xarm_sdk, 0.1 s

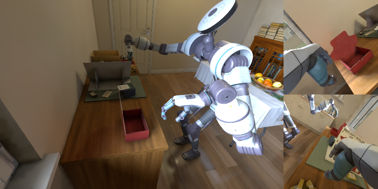R 612 -598 172, 2 17 -98, 13 98 17, 54, tips 21 21 153, 30 95 154, 6 95 154. L 567 421 254, 31 -6 -95, -91 25 -32, 52, tips 21 -22 153, 30 -94 154, 6 -94 154. Base. Camera 849 872 726, -21 -80 -56, -97 23 4
right.set_servo_cartesian([611.8, -598.2, 172.5, 170.0, -0.5, 172.2])
right.set_gripper_position(384)
right.move_thumb(21.2, 21.0, 153.0)
right.move_index(30.1, 95.4, 154.4)
right.move_middle(6.2, 94.9, 154.3)
left.set_servo_cartesian([566.7, 420.9, 254.0, -161.3, 1.1, -104.9])
left.set_gripper_position(370)
left.move_thumb(21.3, -21.9, 153.1)
left.move_index(29.9, -93.9, 154.4)
left.move_middle(6.2, -94.2, 154.3)
base.move(0.0, 0.0, 0.0)

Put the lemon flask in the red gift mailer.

right.set_servo_cartesian([668.1, -583.6, 165.1, 171.8, 2.9, 173.6])
right.set_gripper_position(386)
right.move_thumb(21.3, 20.3, 153.0)
left.set_servo_cartesian([567.0, 421.4, 253.6, -161.3, 1.1, -104.9])
left.set_gripper_position(373)
left.move_thumb(21.7, -21.5, 152.6)
left.move_index(29.9, -94.0, 154.4)
